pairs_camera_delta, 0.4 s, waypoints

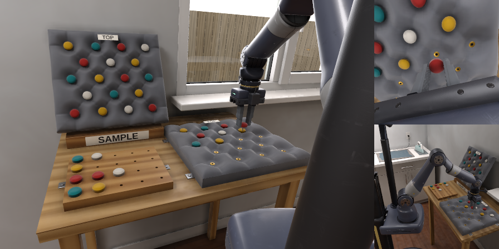R 201 -8 813, -5 93 37, 93 -9 36, 28. Base. Camera 359, 5 -93 -37

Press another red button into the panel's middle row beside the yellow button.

position x=-2 y=+24 z=+11 grip=-7 | base forward=+0 left=+0 turn_left=+0.0
